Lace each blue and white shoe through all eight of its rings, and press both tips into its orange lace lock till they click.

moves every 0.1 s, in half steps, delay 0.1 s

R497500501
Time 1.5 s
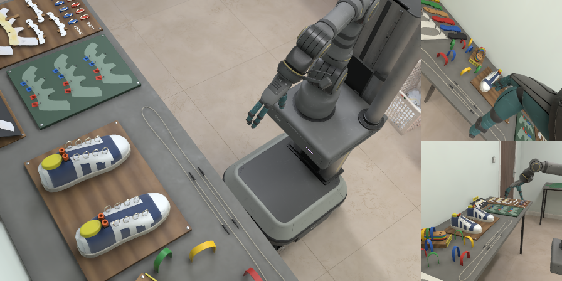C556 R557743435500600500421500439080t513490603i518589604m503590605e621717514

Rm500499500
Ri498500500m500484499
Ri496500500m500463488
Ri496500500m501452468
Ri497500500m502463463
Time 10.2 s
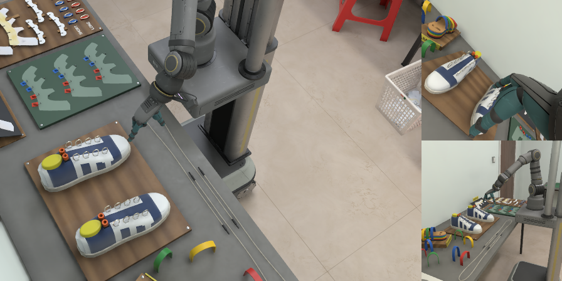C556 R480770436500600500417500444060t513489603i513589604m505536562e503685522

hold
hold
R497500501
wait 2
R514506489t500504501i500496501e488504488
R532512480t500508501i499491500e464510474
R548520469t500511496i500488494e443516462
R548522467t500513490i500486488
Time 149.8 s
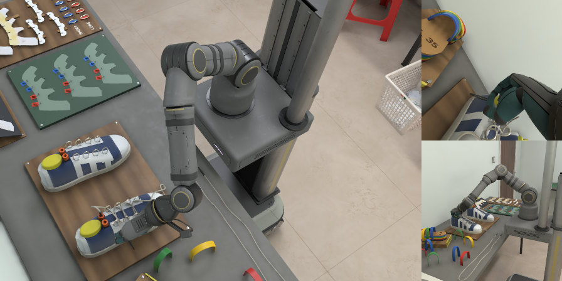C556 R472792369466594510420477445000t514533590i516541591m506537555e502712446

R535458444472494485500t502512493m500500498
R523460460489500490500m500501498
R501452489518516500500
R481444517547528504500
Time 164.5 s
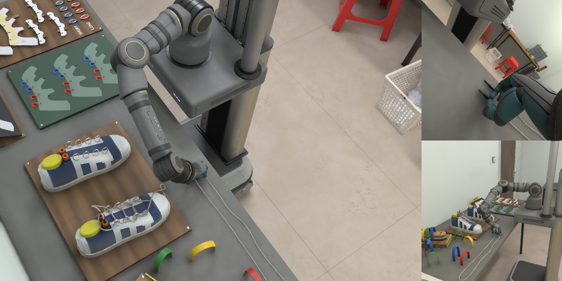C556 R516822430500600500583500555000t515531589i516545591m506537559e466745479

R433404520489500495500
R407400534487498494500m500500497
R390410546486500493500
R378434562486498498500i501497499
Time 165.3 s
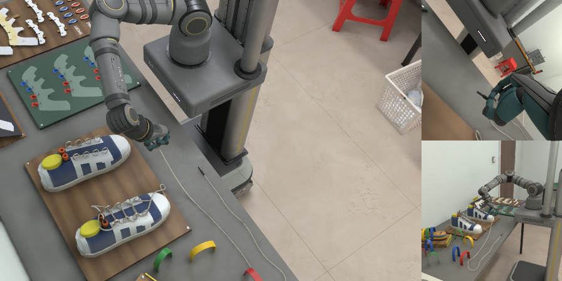C556 R485798443503599485583506555000t515531590i516545591m506537554e450728507

R370498536481498526500
R379492499476498527500
R393486465476498524500
R412482452478498518500
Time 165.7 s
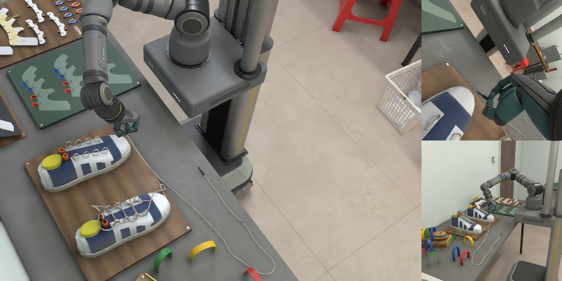C556 R462797450490596474581523554000t515531590i516545591m506537554e448725520

R434488456482498514500
R460508472489498508500
R482530487
R495530496
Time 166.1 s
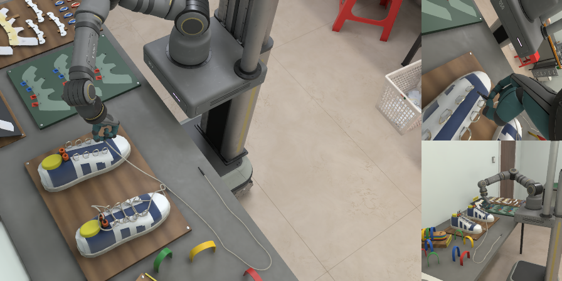C556 R449795442482591463577536552000t515531590i516545591m506537554e448725519

R500518500
hold
hold
hold
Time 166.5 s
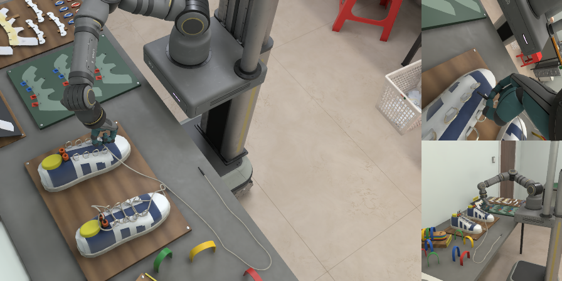C556 R448799441482591463577537552000t515531590i516545591m506537554e447727518

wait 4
R500500500
Rt500503500i500496498
hold
R500498500
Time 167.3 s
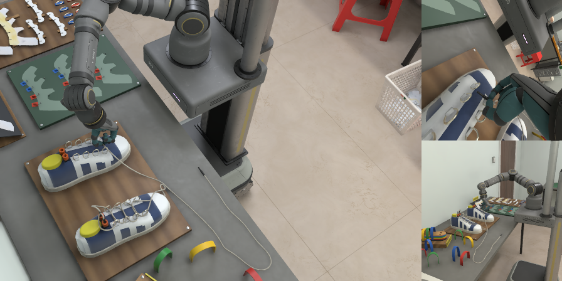C556 R448799441482591463577537552000t515531590i516545591m506537554e447727518

hold
hold
R503510504515506511500
R504520506530512521500
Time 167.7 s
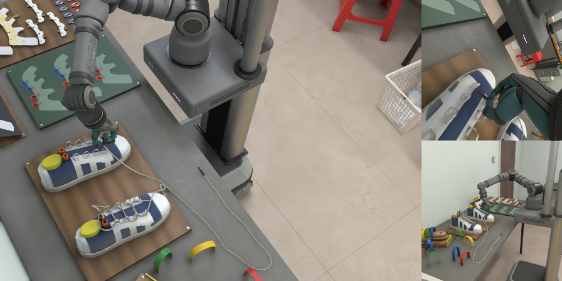C556 R449799441482591463577537552000t515531591i516545591m506537554e447727518

R499522511534514522500
R490516517527512517500
R484512519522510515500
R484512519520508514500
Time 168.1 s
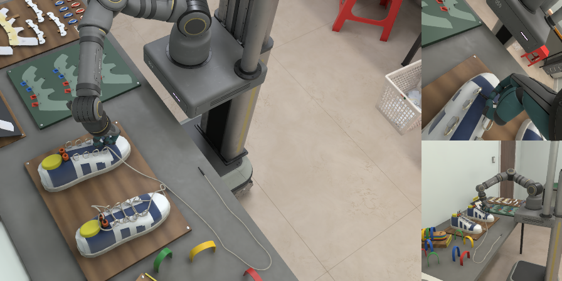C556 R447803444469593481577537553000t515531591i516545591m506537554e450725510

R487512514516508512500
R489510510514508509500t500502499i501497498
R492508507508504506500t500501500i500499500
R498504504505502503500t500499500i500501500
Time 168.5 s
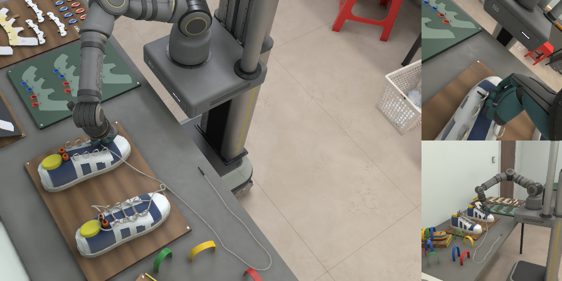C556 R445805446462592492577537553000t515531591i516545591m506537554e451725507

R499500502t500498500i500502500
Rt500497500i500502500
Rt500497500i499503500
Rt500497500i499505500m500500504
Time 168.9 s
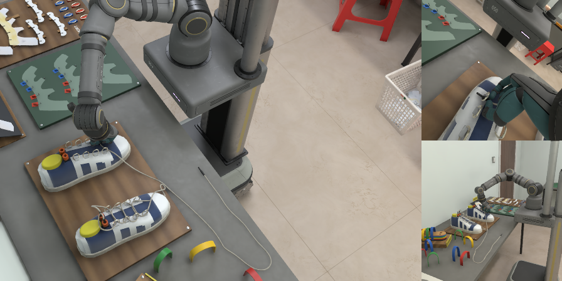C556 R445805446461592494577536553000t515529591i516547592m506537554e451726506

Rm500500505
Rm500499506
Rm499500505
R500498500
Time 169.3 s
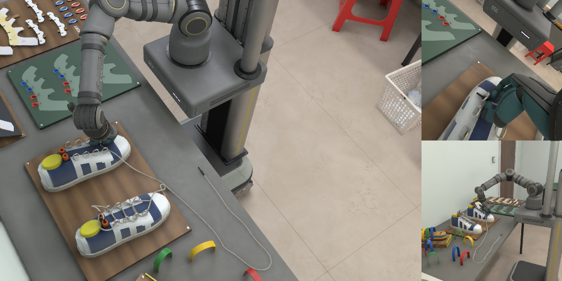C556 R445805446461592494577536553004t515527591i515551592m506536559e451726506

R505488504498500499500
R510474507495498497500
R509466513478490485500m500500501
R508468517460482472500e477492591
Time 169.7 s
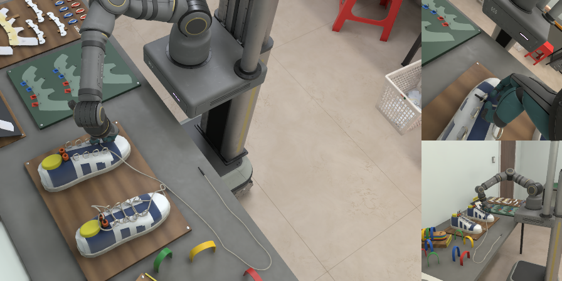C556 R446803447462592492577537553005t515527591i515552592m505536562e451725507

R500476520445474463500e468514620
R494484522436472457500
R484492524435472459500
R477502529439472460500
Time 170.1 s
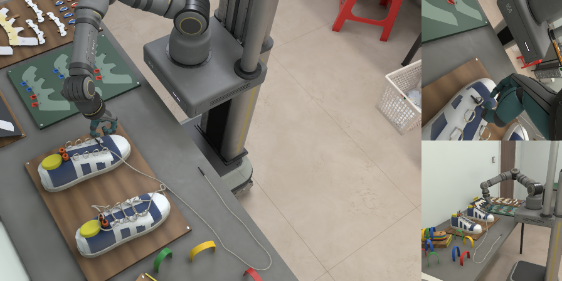C556 R447799449482591463577537553004t515527591i515552592m505536562e447725524

R472516527447476466500
R473528520456480471500
R481526511474488481500
R491516505486494491500
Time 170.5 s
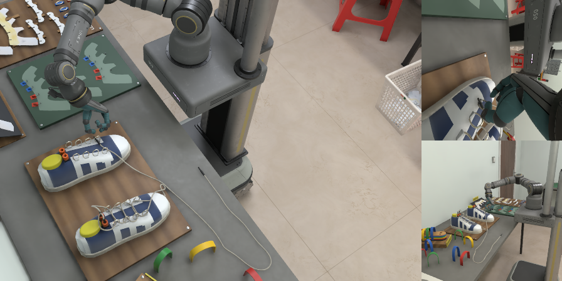C556 R443801452510574433577537552004t515527591i515552592m505536562e444738540

hold
hold
hold
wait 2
R494508493504488502500
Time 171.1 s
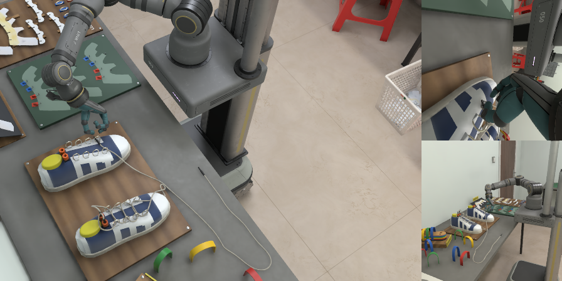C556 R443802452513571431577537552004t515527591i515552592m505536562e444742542

R493516488507480503500
R493520481507480503500
R499516484
R501510489
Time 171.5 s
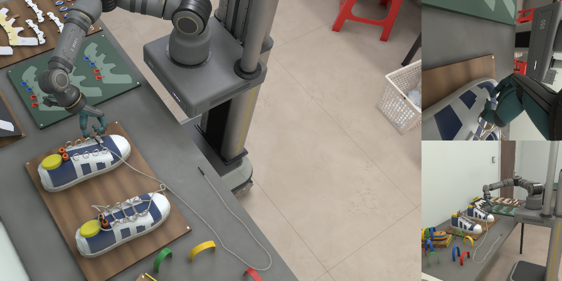C556 R442805450518573434571536560004t515527591i515552592m505536562e443743537

hold
hold
Rt500503500i500497500
Rt500505500i501495500
hold
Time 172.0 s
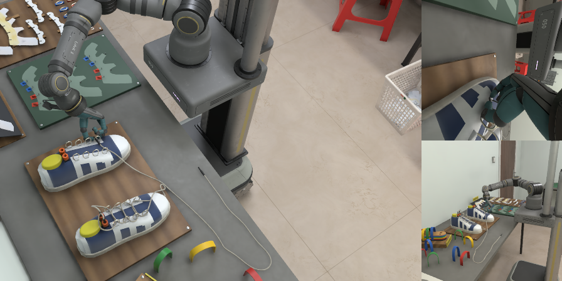C556 R442806450518574435571536560003t515528591i515551591m505536562e442743535

Rt500504500i501495500
Rt500503500i500495500
Rt500503500
R500500500t500500498i500499499
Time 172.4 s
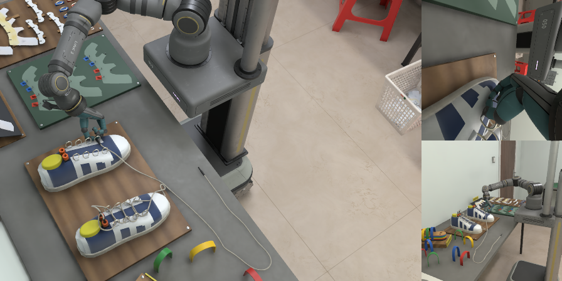C556 R442806450518574435571536560000t515532591i516545592m505536562e442743535

Rt501503497i501498498m500500498
Rt501506495i501495496m500500497
Rt501506497
R499500502i501494497m500500497
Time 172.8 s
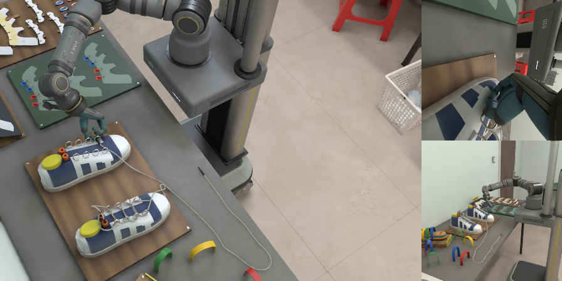C556 R442806449518574435571536560000t515532590i516545591m505536560e442743535

R497502507498504499500i501495498m500500497
R493508514496506498500t500502499i500498499
R492514518493508497500t500501500m500500497
R492518518494510495500i500498499
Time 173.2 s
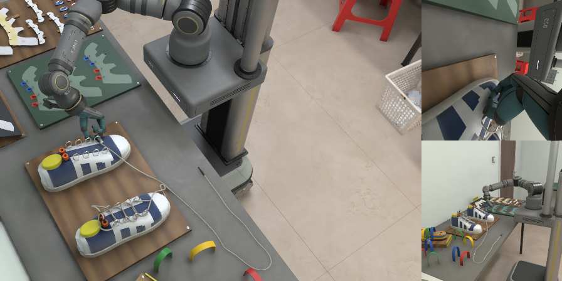C556 R442807451517573433573537558000t515533590i516545591m505537557e443744536

R493520514494510495500m500501498
R495522511495508496500i500499499
Rt500501500i500499500m500500501
R498508504498502499500t500499500i500501500
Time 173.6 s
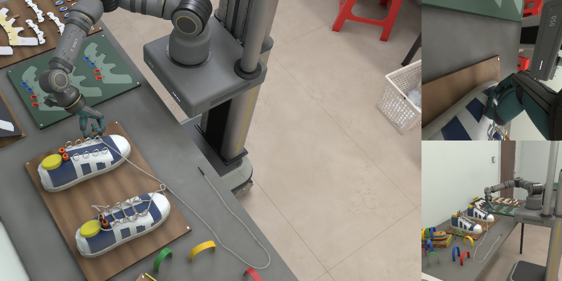C556 R441810453515570430576537553000t515532590i516545591m505537555e443746541

hold
R500500500t500498500i500502500
Rt500497500i500503500
Rt500496500i499504500
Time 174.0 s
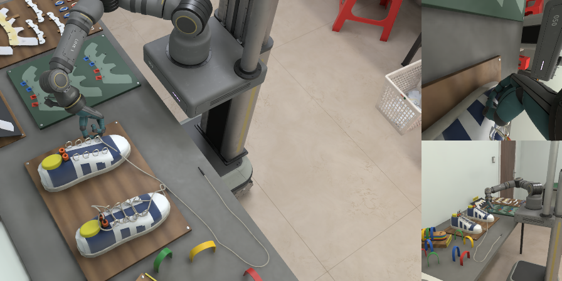C556 R440811453515569429577537552000t515531590i516546591m505537556e443747541

Rt500497500i499504500m500500502
hold
Ri500502500
R499498502i500502500
R498490508
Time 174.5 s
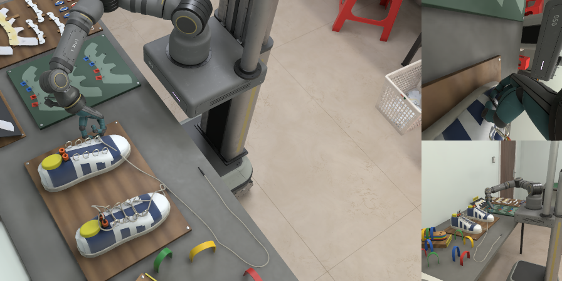C556 R440811453515569429577537552004t515527590i515550591m505537558e443747541

R499480513
R505470504m500500502
R512468493m500500503
R512476488m500500503
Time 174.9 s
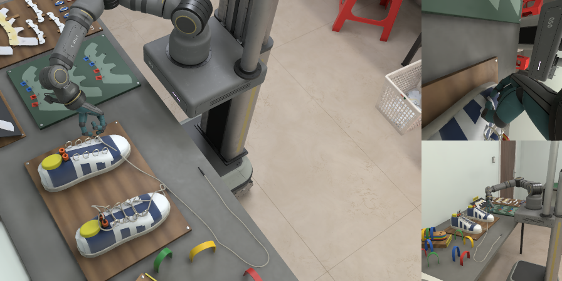C556 R441807454515569429577537552004t515527590i515552591m505537559e443746543

Rm500500502
R501496498m500500502
hold
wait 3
R504502497510516493500
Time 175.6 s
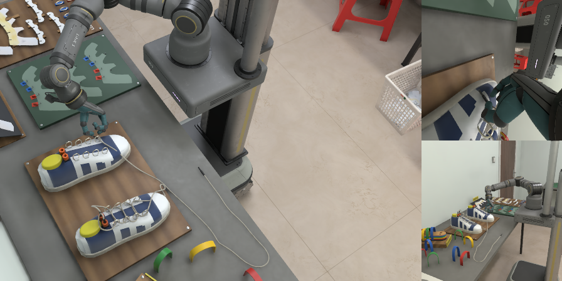C556 R442805453515569430577537552004t515527590i515552591m505537562e443744542

R506506492519530489500
R508512488519530491500
R504514486t500502500i500498500
Rt500504500i500496500
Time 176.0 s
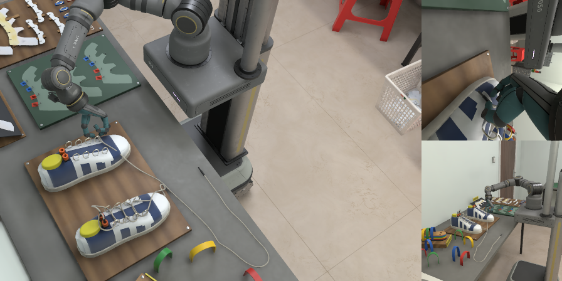C556 R443807452509575434585529544004t515527590i515552591m505537562e443743541

hold
Rt500504500i500496501
Ri500496501
R499502497t500503500
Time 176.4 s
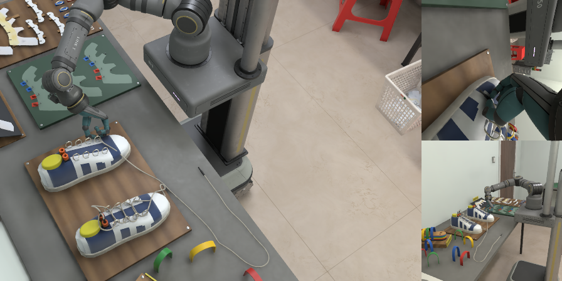C556 R443807451508575435585528544000t515531590i515548591m505537562e443743540

Rt500503500i500496500
Rt500500499i500499499
Rt501502498i501497498m500500498
Rm500500497
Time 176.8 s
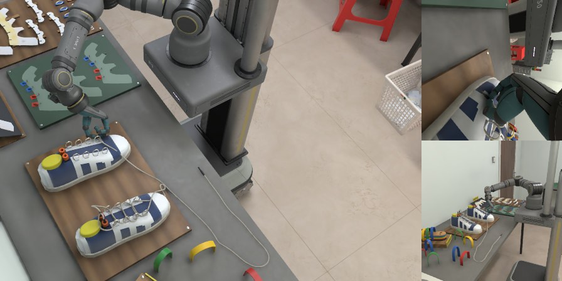C556 R443807451508575435585528544000t515532590i516547591m505537562e443743540

R498500499499498502500t500503498
R493490506506492511500m500500497
R489478515513484524500t500504498i500496499
R489462515520472532500m500500497
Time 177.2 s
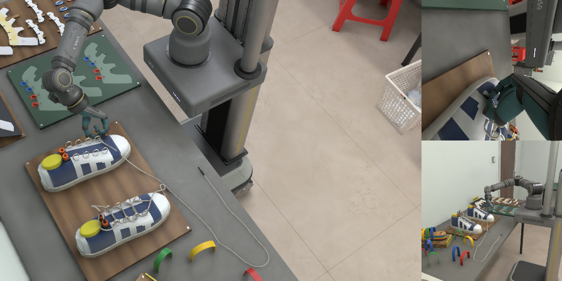C556 R442807452507577436583531546000t515532590i516546591m505537559e443742540

R490452511525460536500t501505498i501495498
R493444506530448536500m500500497
R494438504536440537500t501506497i501494497
R496438500538434538500m500500498
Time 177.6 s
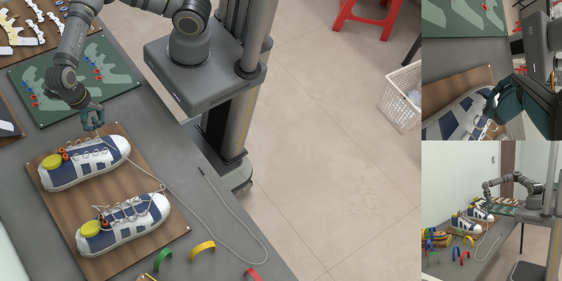C556 R440799454504586449562538569000t515532590i516546591m505537556e445732533

R496440498539432538500e523452422
R500452496536430537500m500501498
R500464496533430533500
R500474491528428529500
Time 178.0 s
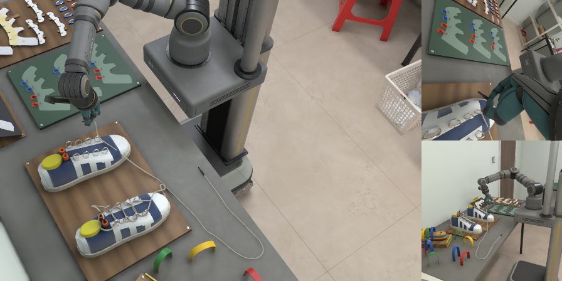C556 R440790455499596471520529594000t515532590i516546591m505537554e448723520

R499480488526426525500
R497482483525424523500e530466459
R499484479523424522500e532466464
R498486477523424522500
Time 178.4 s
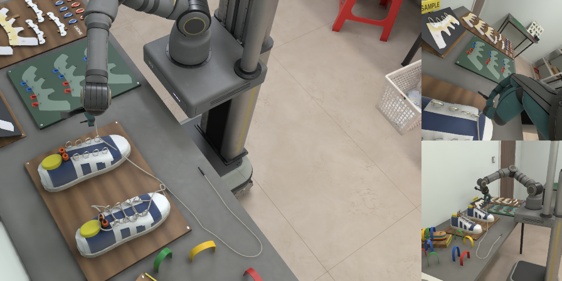C556 R440787453495598483479516596000t515532590i516546591m505538553e453718512

R498488475523424522500
R498490475523422522500
R499492478524422520500
R500494480524424520500
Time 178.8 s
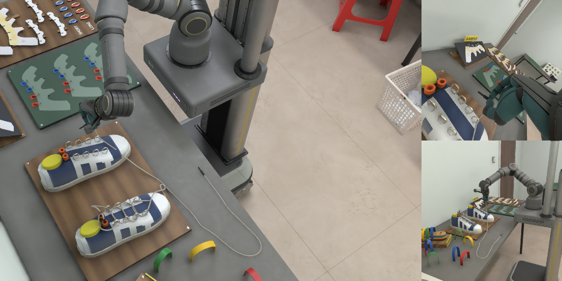C556 R439785449488599493437498578000t515532590i516546591m505538553e458713508

R501496485524424520500e513480506
R501500487524418520500e510478516
R502504490526412521500e510474525
R503510493530406521500e514470531
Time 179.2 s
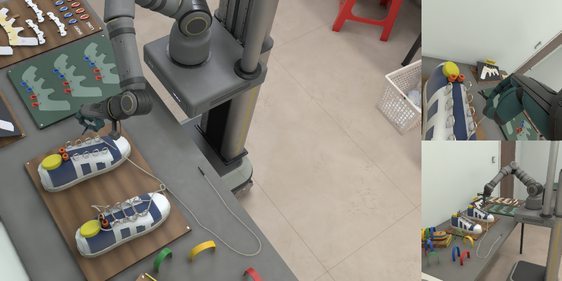C556 R439784446476597499408478533000t515532590i516546591m505538553e460710508

R503514493532404522500e514470535
R503520495530408521500e513474537
R502524496526416519500e510480536
R502528496522432515500e503490526
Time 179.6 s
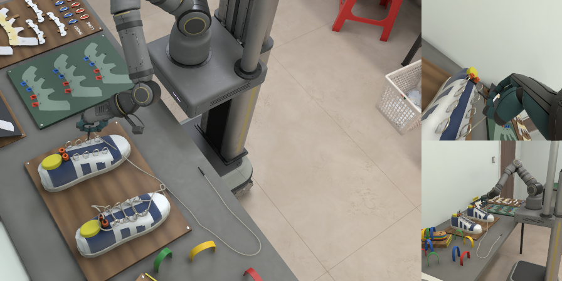C556 R439786445465594500408466481000t515532590i516546591m505538553e462705514

R501532498515452509500
R499540497509474504500
R496546498
R496536498500496500500
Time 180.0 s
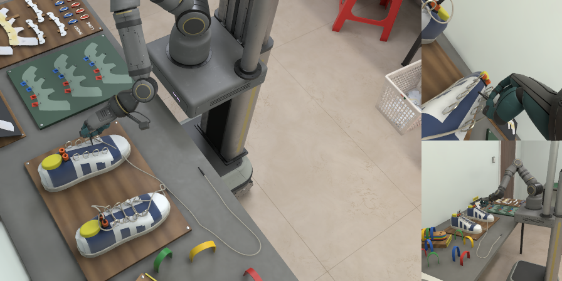C556 R439792444459591498423463448000t515532590i516546591m505538553e462704517

Rt500506498i501493496
hold
hold
hold
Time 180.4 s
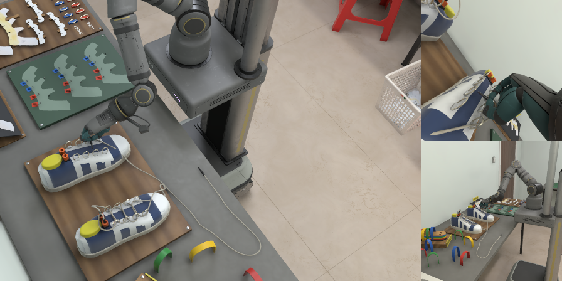C556 R439796444459591497423463447000t515532590i516545591m505538553e460707515

hold
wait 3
R496510498484490488500
R497520496468480478500e477514553
R502522490465478475500e472520555
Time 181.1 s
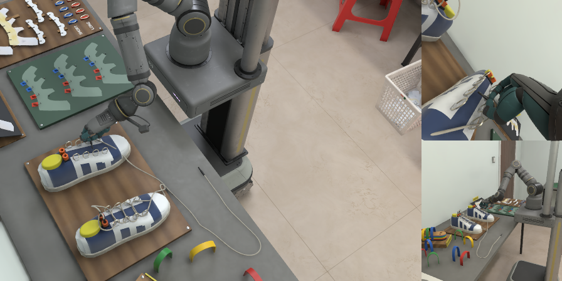C556 R439796443460591495423463447000t515532591i516545592m505538553e460707515

R509516485474482481500
R512512479480488486500
R510514478481490489500
R506512483481492489500
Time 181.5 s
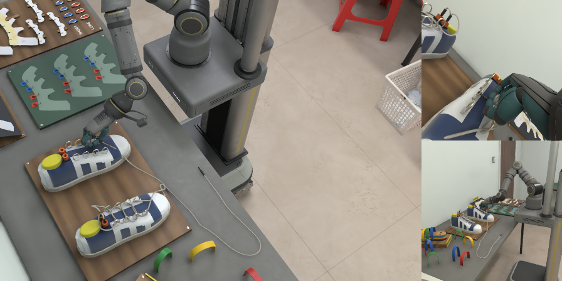C556 R441800440473593475425464445000t515532591i516545592m505538553e455711523

R503512488485492491500t500505498i501495497
R503506495490496493500t500502499i500498499
Rt500499500i500501500
R500500500t500498500
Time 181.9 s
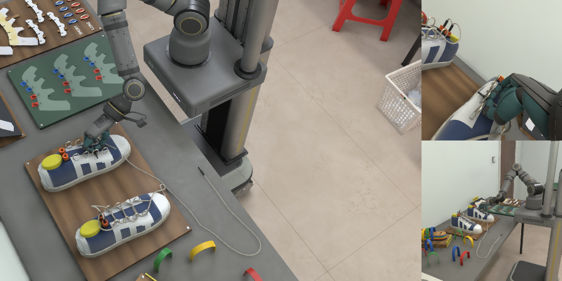C556 R442802438480592465425463445000t515532591i516546592m505538553e452715525

Rt500497500i500502500
Rt500496500i499504500m500500501
Ri499505500m500499504
Rm500498506
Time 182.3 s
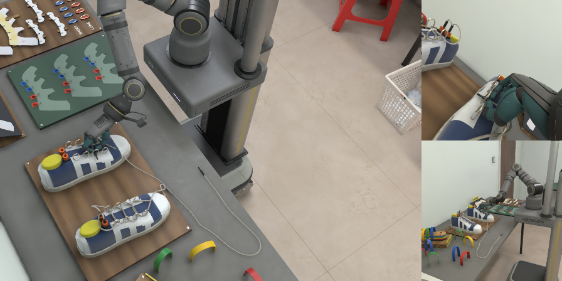C556 R442802438480591465425463446001t514530591i515548592m505538553e452715525

Rm500499506
Rt500499500m500500505
R499498502m500501503
R502486505502500501500m500500502
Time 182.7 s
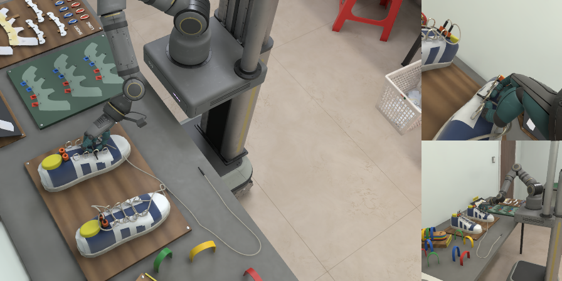C556 R442802438480591465425463446003t514528591i515552592m505536560e452715525

R505474509505502503500m500500502
R511466505522512515500e532460469
R513468500538522527500e540462428
R517476492554532536500e540480391
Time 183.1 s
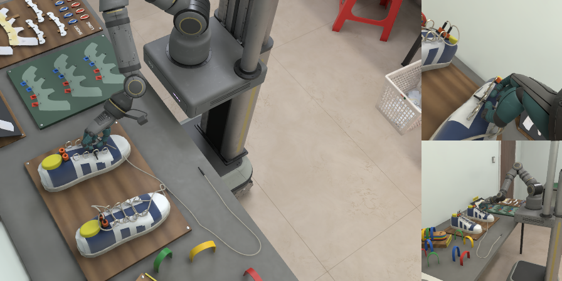C556 R442799439478592468425463446004t514527591i515552592m505536562e455711524

R515484487562536542500e537504374
R518494480565534541500e534532366
R520502472563532541500e533552368
R516516466555526534500
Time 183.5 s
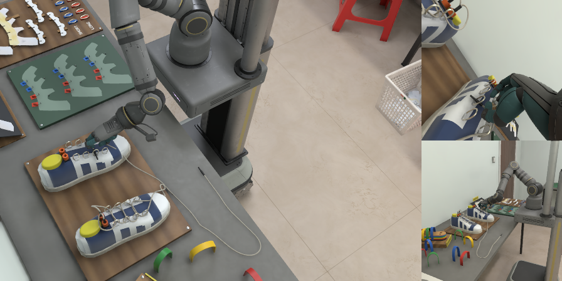C556 R444795438454588505423463448004t514527591i515552592m505536562e461710505

R510528469544522529500
R503526479529514518500
hold
hold
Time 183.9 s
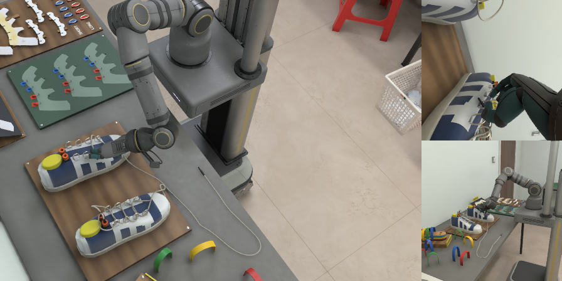C556 R446798434442573536423463448004t514527591i515552592m505536562e467721487

hold
hold
hold
hold
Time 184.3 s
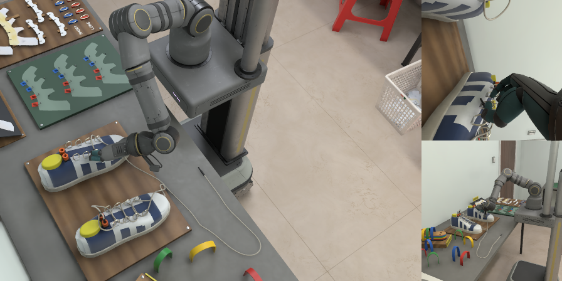C556 R446799433441571538423464448004t514527591i515552592m505536562e467722486

hold
hold
hold
hold
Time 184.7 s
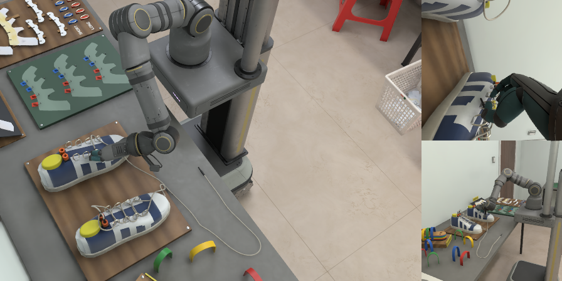C556 R446799433441572538423464448004t514527591i515552592m505536562e467722486

hold
hold
hold
hold
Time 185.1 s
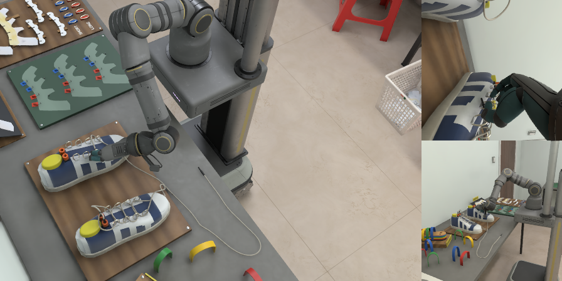C556 R446799433441572538423464448004t514527591i515552592m505536562e467722486

hold
hold
hold
hold
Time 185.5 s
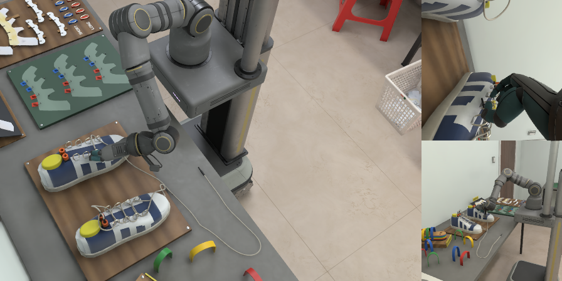C556 R446799433441572538423464448004t514527591i515552592m505536562e467722486

R497502501500502500500
R493510501493520497500
R486518502488536492500
R482522505488534492500
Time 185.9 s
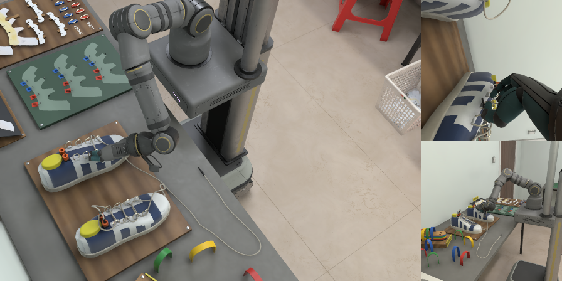C556 R446799434442572539421464450004t514527591i515552592m505536562e467723485

R485518508t500503500i500497500
R489510508t500505500i500495500
Ri501495500
Rt500504500i501495500
